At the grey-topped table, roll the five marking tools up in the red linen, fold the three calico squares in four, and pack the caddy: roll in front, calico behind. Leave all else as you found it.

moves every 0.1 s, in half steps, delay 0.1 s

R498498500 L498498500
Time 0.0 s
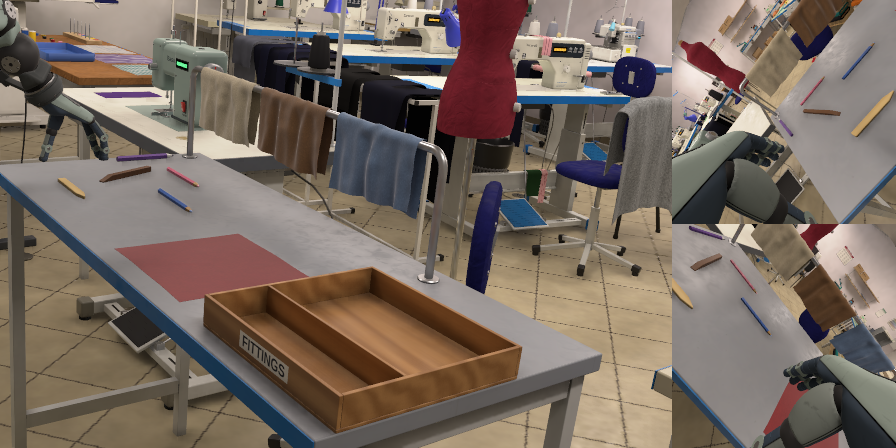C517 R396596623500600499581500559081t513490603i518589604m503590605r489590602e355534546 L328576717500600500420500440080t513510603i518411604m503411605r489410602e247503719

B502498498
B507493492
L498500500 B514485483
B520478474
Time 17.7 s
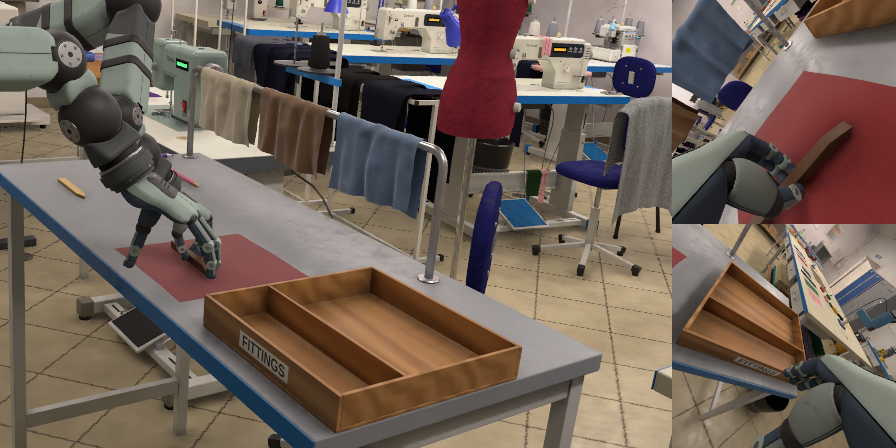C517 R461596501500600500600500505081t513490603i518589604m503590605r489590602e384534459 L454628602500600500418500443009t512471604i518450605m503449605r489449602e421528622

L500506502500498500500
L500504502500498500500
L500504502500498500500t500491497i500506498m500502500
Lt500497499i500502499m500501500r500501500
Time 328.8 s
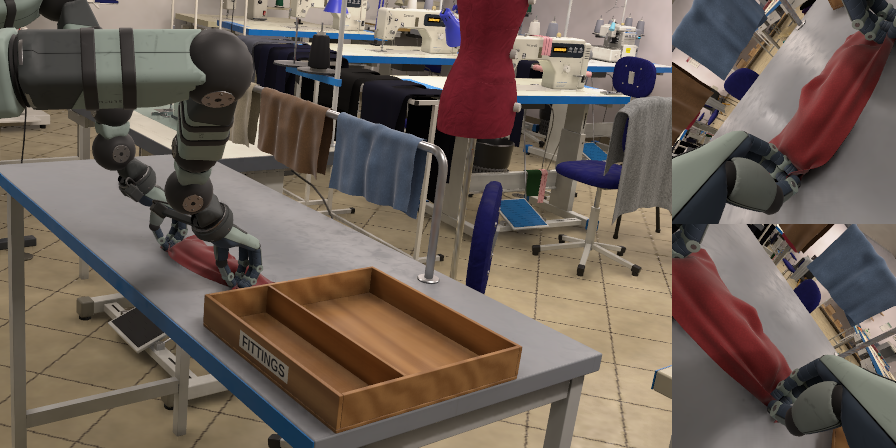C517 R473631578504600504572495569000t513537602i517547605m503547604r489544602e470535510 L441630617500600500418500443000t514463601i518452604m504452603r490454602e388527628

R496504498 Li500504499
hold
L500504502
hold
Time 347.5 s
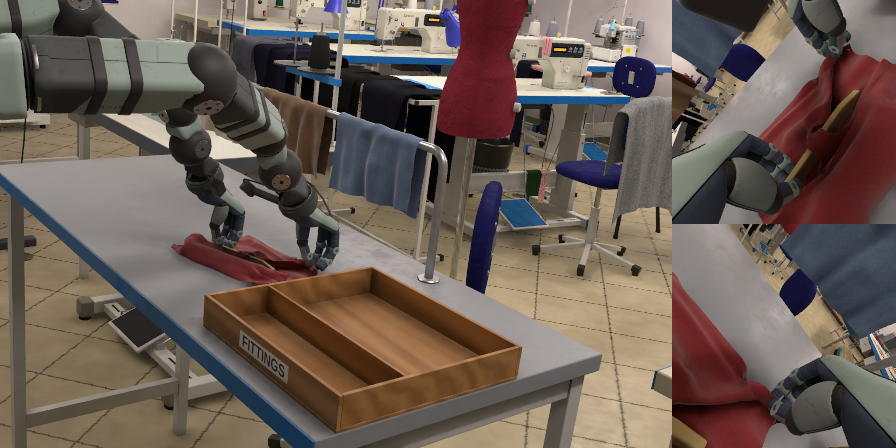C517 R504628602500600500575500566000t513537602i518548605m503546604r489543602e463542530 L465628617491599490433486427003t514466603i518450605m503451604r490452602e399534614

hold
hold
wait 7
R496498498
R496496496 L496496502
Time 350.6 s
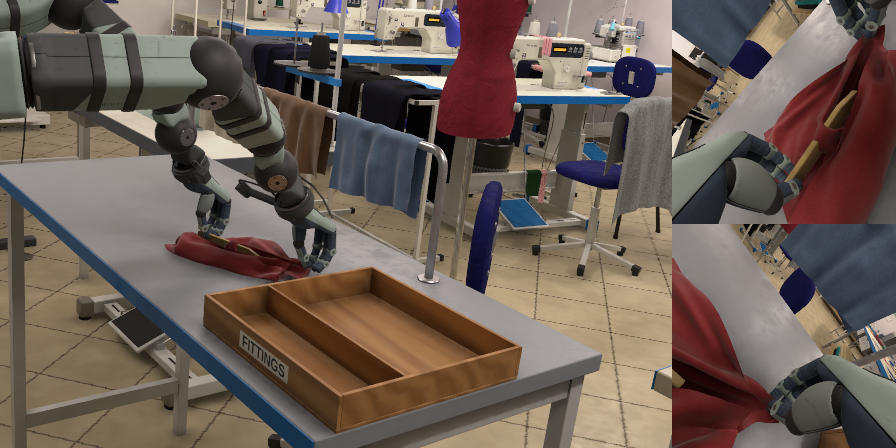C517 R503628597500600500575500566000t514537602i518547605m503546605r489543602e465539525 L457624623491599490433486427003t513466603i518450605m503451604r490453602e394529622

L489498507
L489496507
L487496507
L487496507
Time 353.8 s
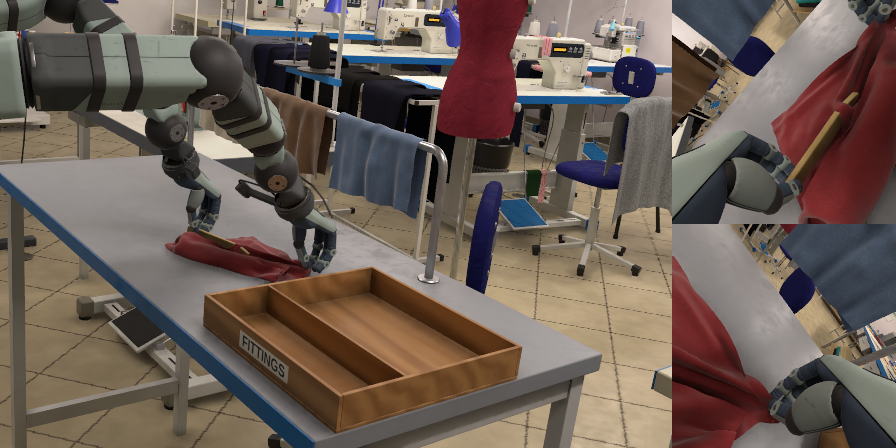C517 R503628597500600500575500566000t514537602i518547605m503546605r489543602e465539525 L453624626491599490433486427003t513467603i517450605m503451604r490454602e391527625

hold
hold
hold
hold
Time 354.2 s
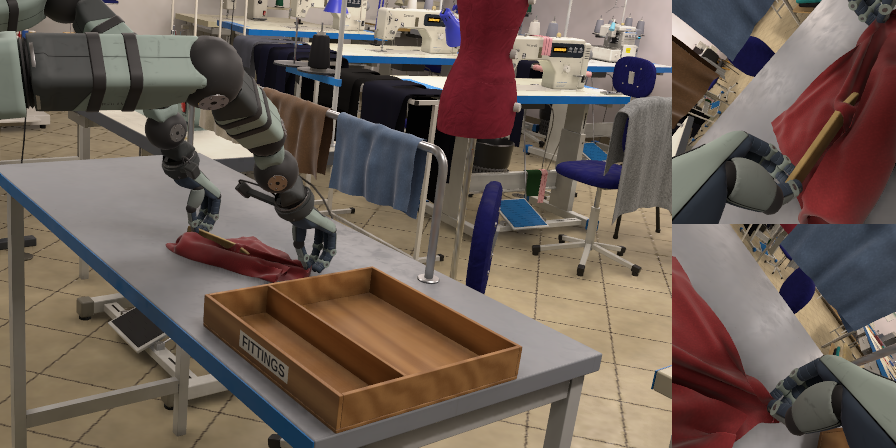C517 R503628597500600500575500566000t514537602i518547605m503546605r489543602e465539525 L453624626491599490433486427003t513467603i517450605m503451604r490453602e391527625

hold
L496498502
L494498501
L492498503
L489498505
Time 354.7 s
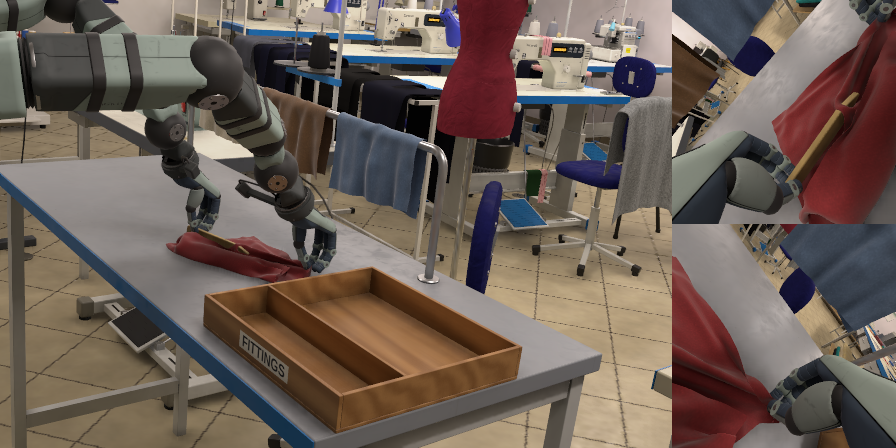C517 R503628597500600500575500566000t513537602i518547605m503546605r489543602e465539525 L452624627491599490433486427003t513467603i517450605m503451604r490453602e390527625

L489498507
L489496507
L487496505
L487498505
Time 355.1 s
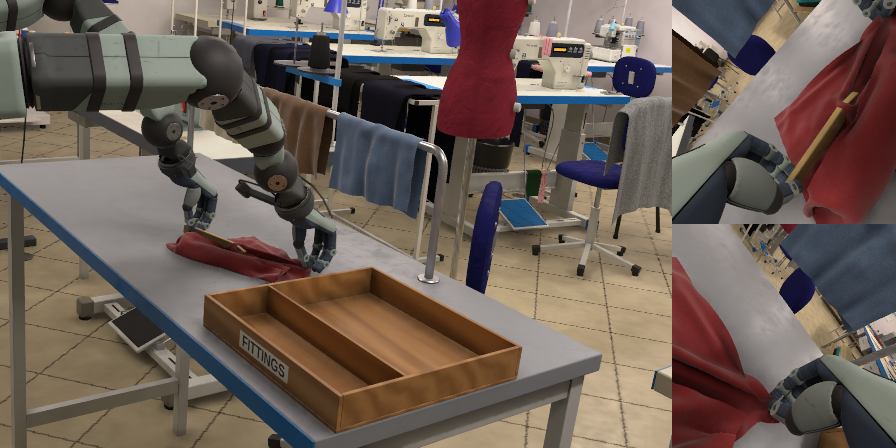C517 R503628597500600500575500566000t514537602i518547605m503546605r489543602e465539525 L450624628491599490433486427003t513467603i517450605m503451604r490454602e389526627

L489498505e493504509
L489498505e493504509
L489498505e495504508
L489498505
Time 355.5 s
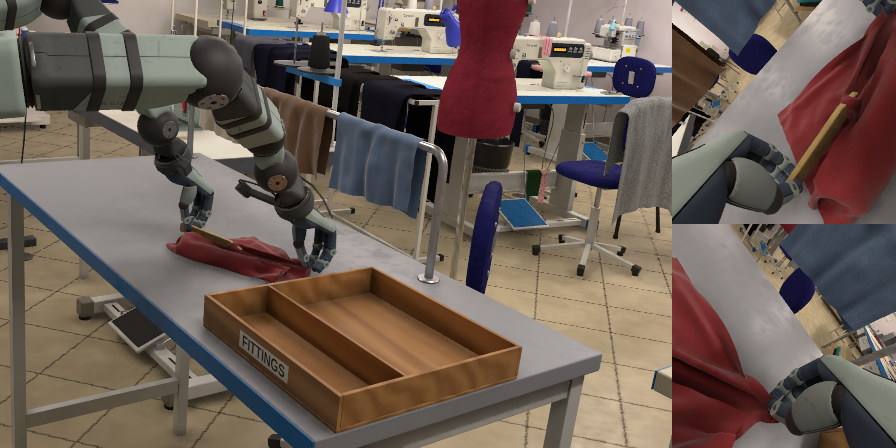C517 R503628597500600500575500566000t514537602i518547605m503546605r489543602e465539525 L449624629491599490433486427003t513467603i517450605m503451604r490454602e387526629

L487498505
L487498505
L489498505
L489498505
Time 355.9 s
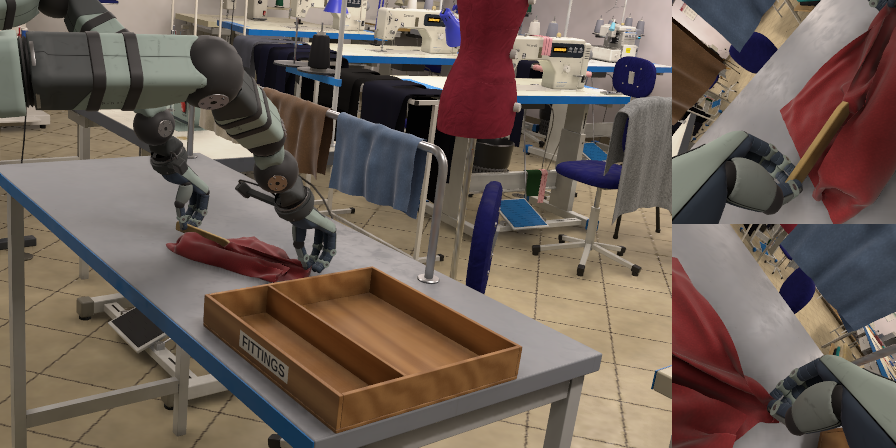C517 R503628597500600500575500566000t514537602i518547605m503546605r489543602e465539525 L447623630491599490433486427003t513467603i517450605m503451604r490454602e386525630

L489498505
L489498505
L489498505
L489498505
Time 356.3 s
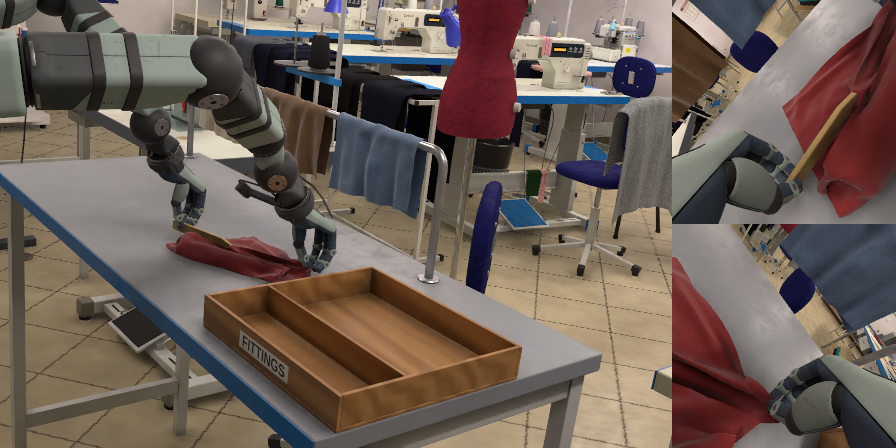C517 R503628597500600500575500566000t514537602i518547605m503546605r489543602e465539525 L445623632491599490433486427003t513467603i517450605m503451604r490453602e384525632

L487498505
L487498505
L489498505
L489498505
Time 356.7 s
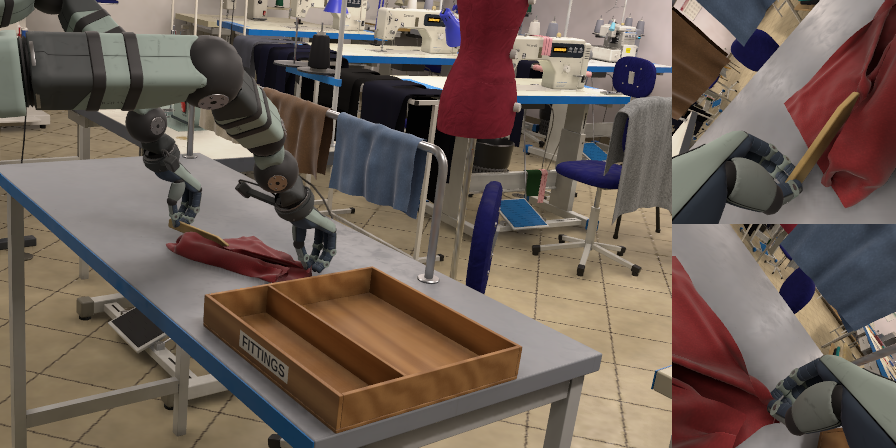C517 R503628597500600500575500566000t513537602i518547605m503546605r489543602e465539525 L443623633491599490433486427003t513467603i517451605m503451604r490453602e383524633

L489498505
L489498505
L492498503
L494498503
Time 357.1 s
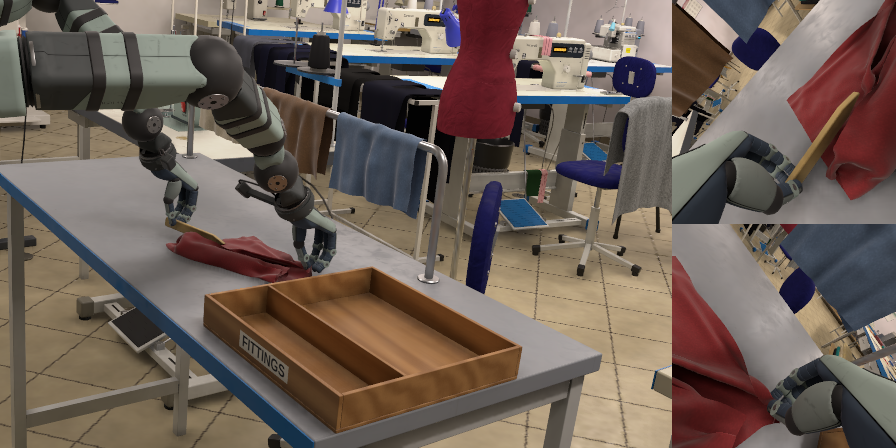C517 R503628597500600500575500566000t513537602i518547605m503546605r489543602e465539525 L441623634491599490433486427003t513467603i517451605m503451604r490453602e381524634

hold
hold
L498498498
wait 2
R500498504502502498500
R503500508504502496500
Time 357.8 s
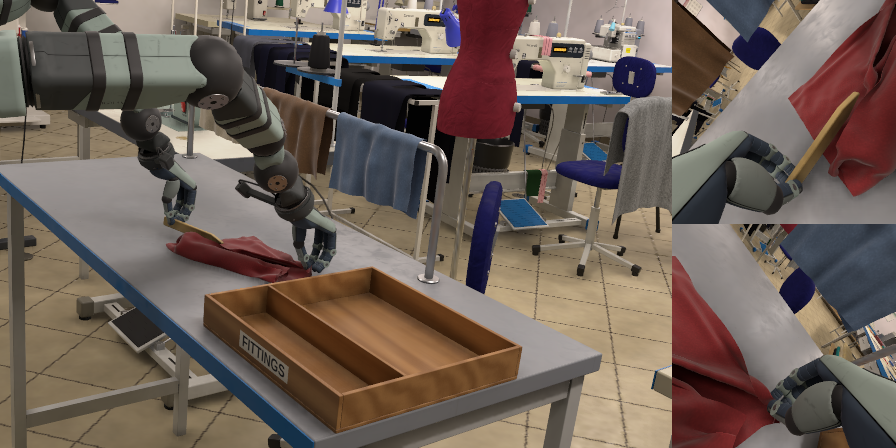C517 R503628597500600500575500566000t513537602i518547605m503546605r489543602e465539525 L440623635491599490433486427003t513467603i517451605m503451604r490453602e381524634

R506502517505500494500 Lt499486495m500502500r500502499
R508504521507500493500
R506508519509500491500t500505498i499495498r500501500
R507508513509500491500t500498501i500499500m500501500r500505500
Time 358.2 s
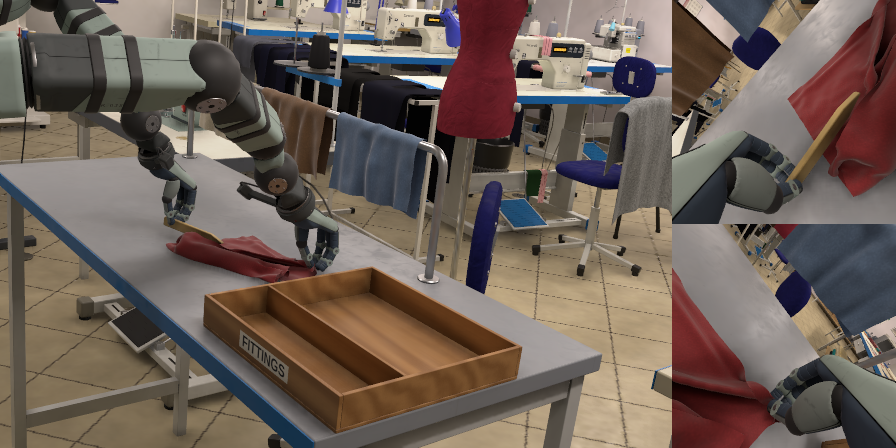C517 R505629601505600504576494565000t513537602i518547605m503546605r489543602e464542527 L440623635491599490433486427003t513467604i517450605m503451605r489453602e381524634

R505504507505500492500t499492502i500503501m500504501r500508500
R500500502502500496500i500502501r500506500
R498498500502500496500t499490501i500505500m500506500r500507500
R500496498t500497501i500501500m500501500r500501500
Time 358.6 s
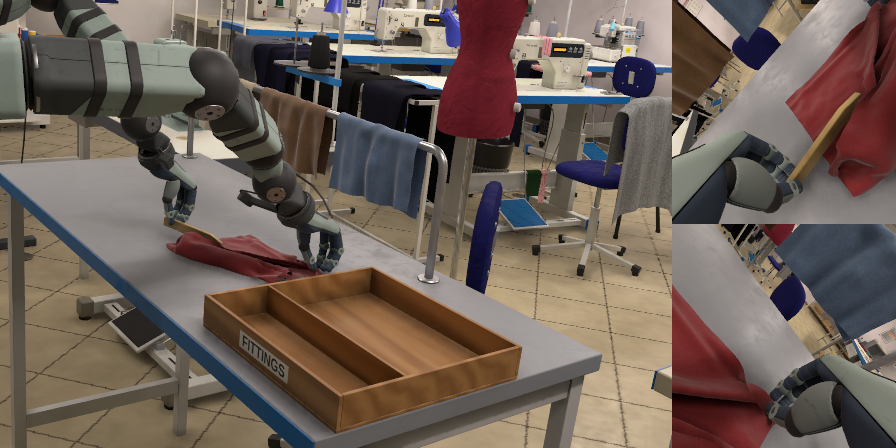C517 R506630603509599508575488565006t512531604i518549606m503549605r489550602e464543527 L440623635491599490433486427003t512467604i517450605m503451605r489453602e381524634

R500488498502500498500t500495500i500504500m500503500r500504500
R500476498502498498500t500499500i500501500m500501500r500501500
R496466496t500495500i500505500m500505500r500505500
R493458491500496500500t500499500i500501500m500501500r500501500
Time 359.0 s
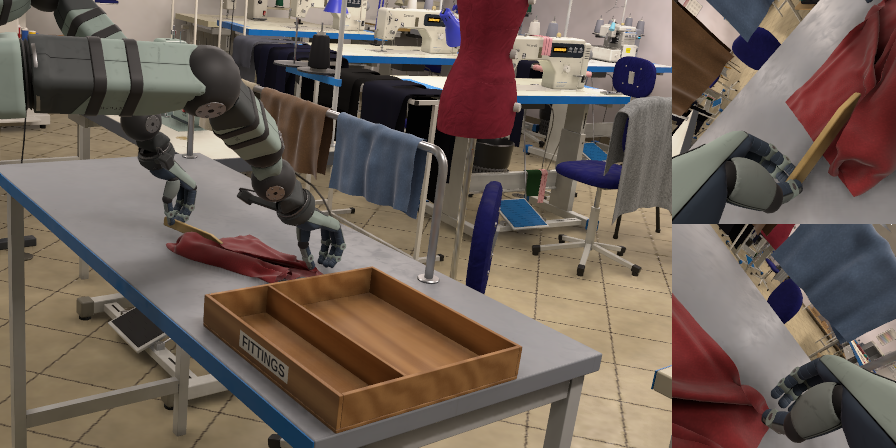C517 R506627603510599509574486566014t512526604i518552605m503552605r489553602e465540526 L440623635491599490433486427003t512467604i517450605m503451605r489453602e381524634

R484462482498492504500t500498500i500502500m500502500r500502500e510476479
R474472473493488505500t500501500i500499500m500499500r500499500e510478475 Lt500486494m501503498r500502499
R469482471493488507500
R465486470493486509500
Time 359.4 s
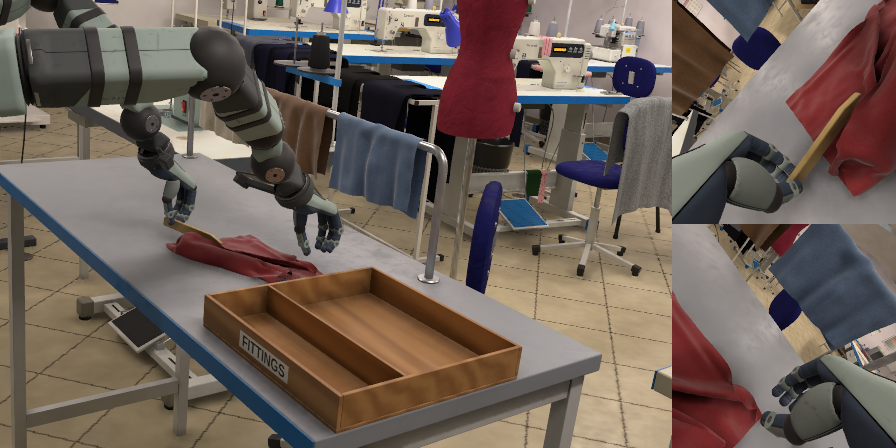C517 R503620599507599507570490570017t512525604i518554605m503554605r489555602e467534519 L440623635491599490433486427003t513467604i517450605m504451605r489453602e381524634

R466494473491488507500t501503500i500498500r500499500
R472502477493492505500t500501500i500499500m500499500
R476506482496494504500t500503500i500498500r500499500
R479506486496494504500t501507498i500496499m500497499r500499500
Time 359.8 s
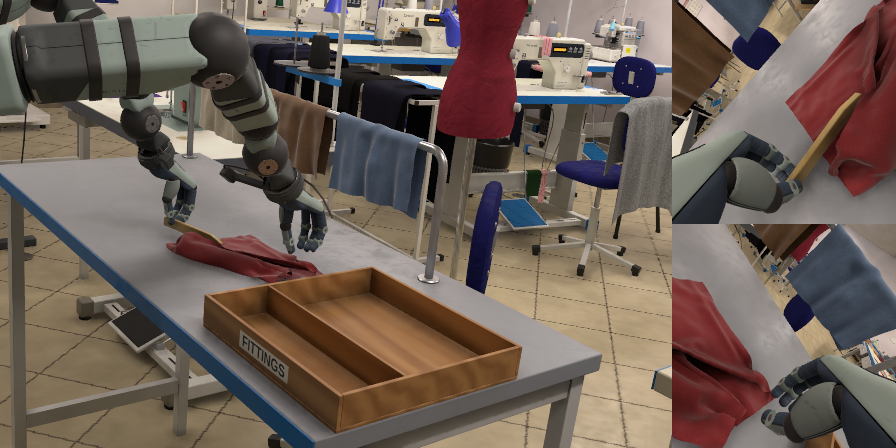C517 R496620593502600502565497576014t513527604i518553605m503553605r489554602e468531516 L440623635491599490433486427003t513466603i517450605m504451604r489453602e381524634

R483504488t501500500i500499500m500499500
R489504491498498502500t500498500
R492502495
hold
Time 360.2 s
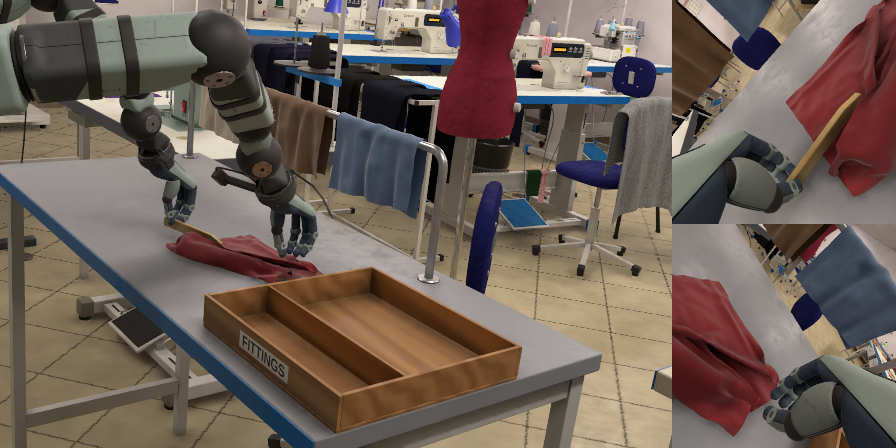C517 R493621591500600500563500578011t513528604i518551605m503552605r489553602e468530515 L440623635491599490433486427003t513466603i517450605m504451604r489453602e381524634

hold
L504496500500502500500
R496498498r500499500 L510492503502504498500
R494498497t500501500 L515490508502506496500
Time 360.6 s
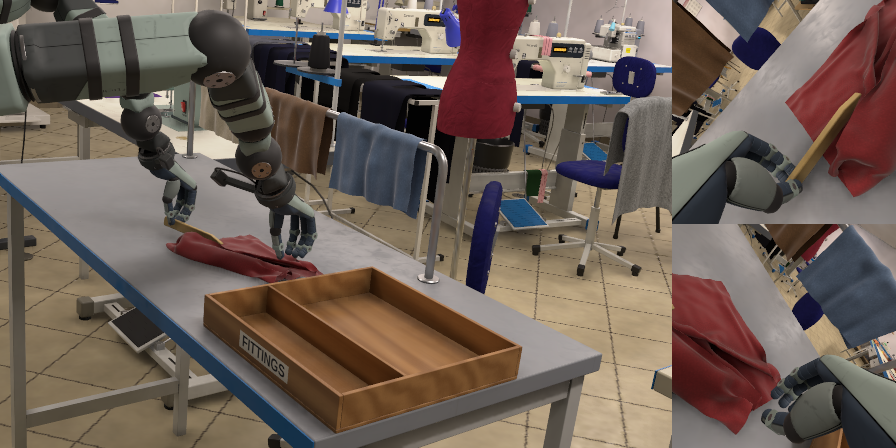C517 R493621591500600500563500578013t513527604i518551605m503552605r489553602e468530515 L441623635491599490432486428003t513466603i517450605m504451604r489453602e381524634

R494500497 L519488510502510496500
R490500497t500503500i500498500m500499500 L527486513504512496500
R488502497t500500501i500499500 L533484513507514495500
R486504495500498500500t500502500i500498500r500499500 L537486510505514494500
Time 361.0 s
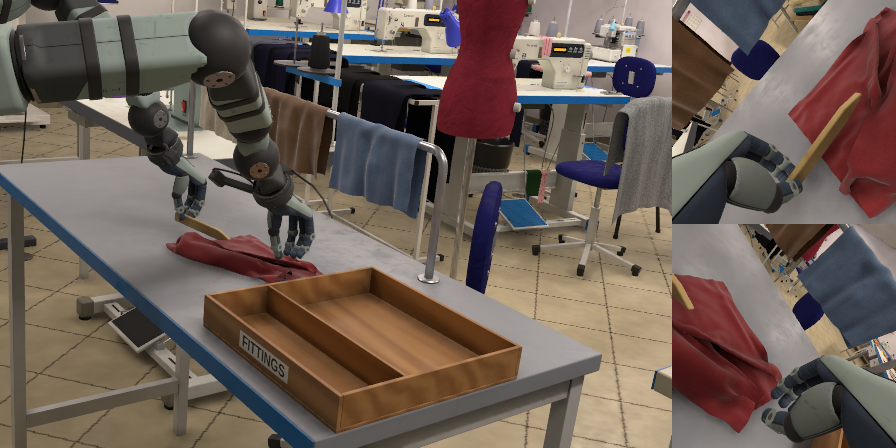C517 R492621591500600500563500577010t513528604i518551605m503552605r489552602e468530514 L447620637493600493427490433003t513466603i517450605m504451604r489453602e382523633

R484508494t499500500i500500499 L539490508505512494500
R488508497i500501500 L540496506505512494500
R492506497i500501500 L540500504503510494500
L540500502503508494500
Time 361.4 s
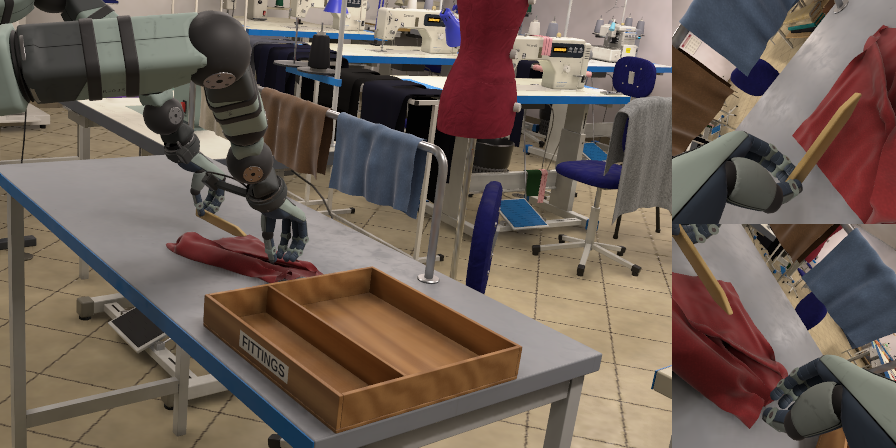C517 R490623590500600500563500578010t512528604i518550605m503551605r489551602e468531514 L456619639496600497420495440003t513466603i517450605m504451604r489453602e385525631

R496500498m500499500 L540502500503510494500
R494506497 L540504500503510494500
R492512497 L538508502502510496500
R492514499 L532512501502508496500
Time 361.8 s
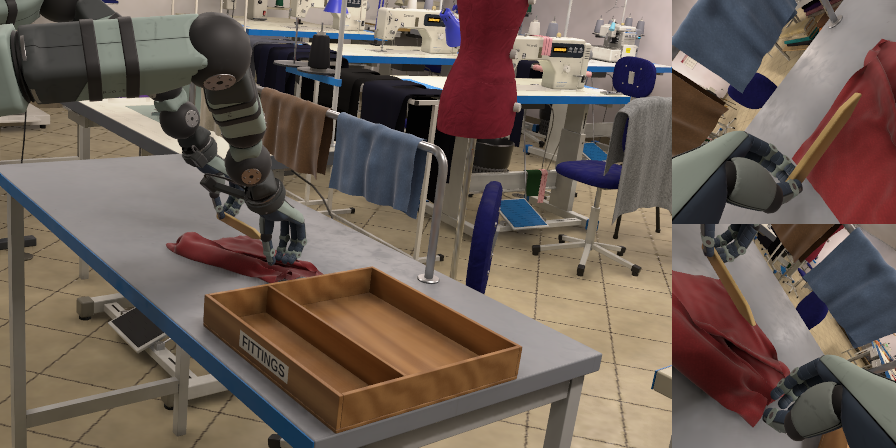C517 R489624590500600500563500578010t512528604i518551605m503550605r489551602e468532514 L465620640499600499416499446003t513466603i517450605m504451604r489453602e389529628

R496514500 L526516501
R496514500 L520518500500502500500
R496512500 L514516499500504500500
R496508500 L508510499
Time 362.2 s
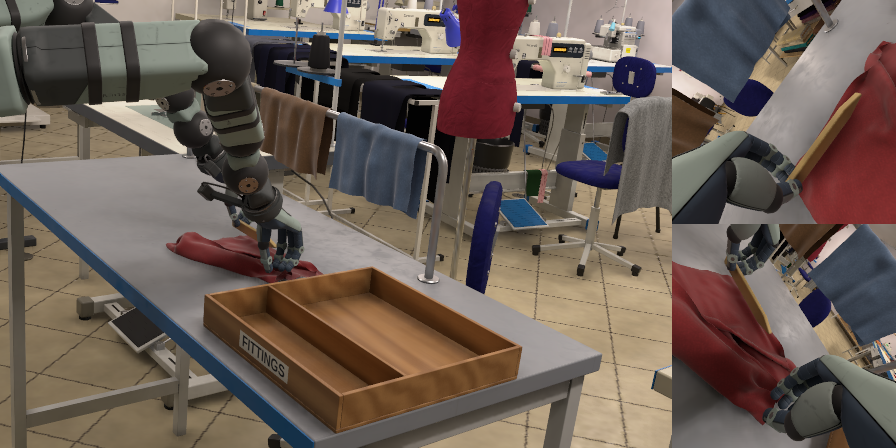C517 R488627590500600500563500578010t512528604i518551605m503550605r489551602e468534515 L471623640500600500414500449003t513466603i517450605m504451604r489453602e392535625

R498504498 L504508498
hold
hold
hold
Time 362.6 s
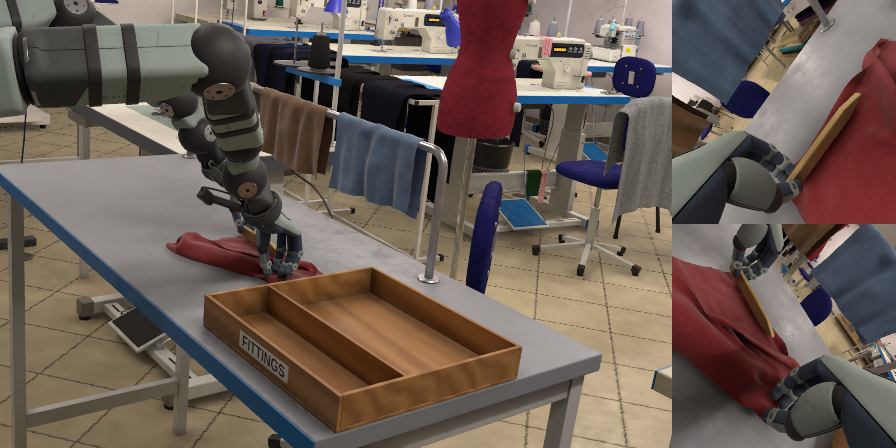C517 R488629590500600500563500578010t512528604i518551605m503550605r489551602e468534515 L472625640500600500414500450003t513466603i517450605m504451604r489453602e393536624

L498500500
L498502500
L496504500
L496506500
L496506500
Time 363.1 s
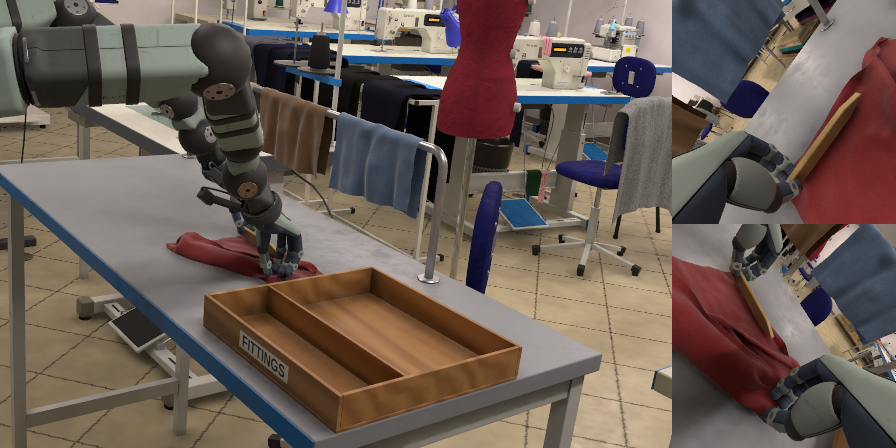C517 R488629590500600500563500578010t512528604i518551605m503550605r489551602e468534515 L472626640500600500414500450003t513466603i517450605m504451604r489453602e393537624

L498504498
L498504498
L498506500
L498506500
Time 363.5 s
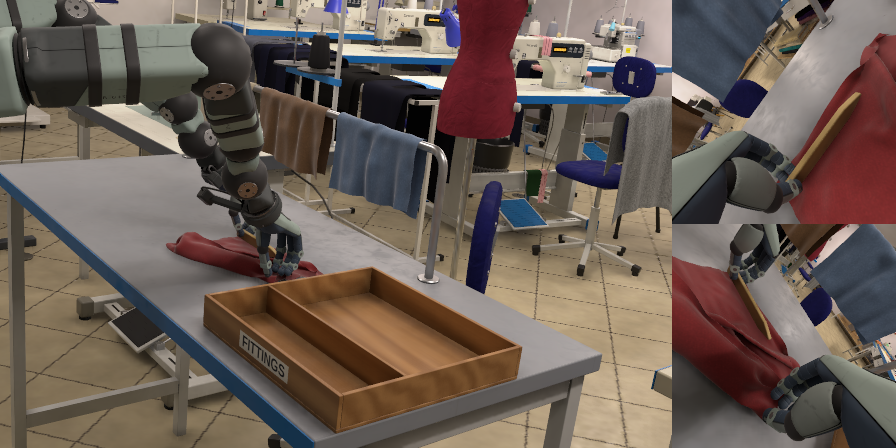C517 R488629590500600500563500578010t512528604i518551605m503550605r489551602e468534515 L472628640500600500414500450003t513466603i517450605m504451604r489453602e393538624

L496506498
L496498500
hold
Lt501486494m499502500
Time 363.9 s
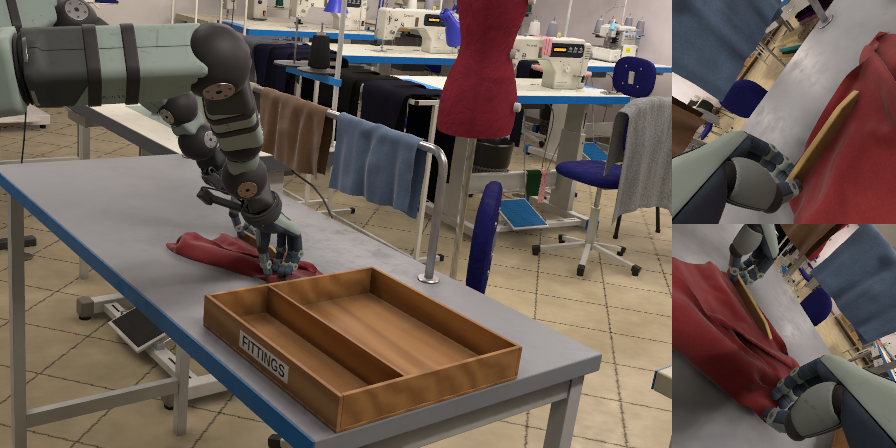C517 R488628590500600500563500578010t512528604i518551605m503550605r489551602e468534515 L473628640500600500414500450003t513466603i517450605m504451604r489453602e394538624

hold
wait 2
L496498498
hold
L498500498
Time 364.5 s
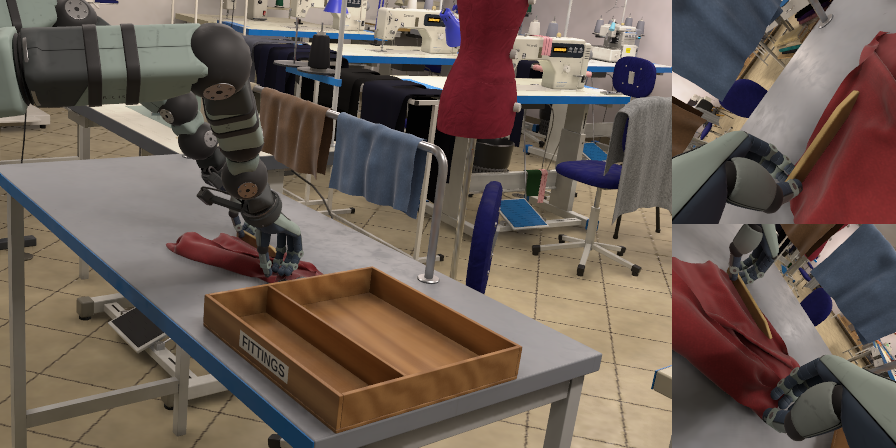C517 R488629590500600500563500578010t512528604i518551605m503550605r489551602e468534515 L472628640500600500414500450003t513466603i517450605m503451605r489453602e393538624

hold
L496502500
L496502500
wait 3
R498502500
R498506500
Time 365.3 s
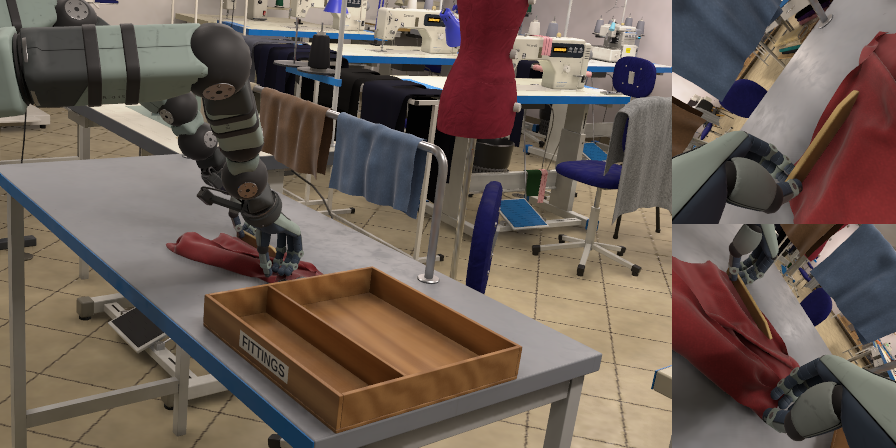C517 R488629590500600500563500578010t512528604i518551605m503550605r489551602e468534516 L473628640500600500414500450003t513466603i517450605m503451605r489453602e394538624

R498510500
R498510500
R498506500
R498502500
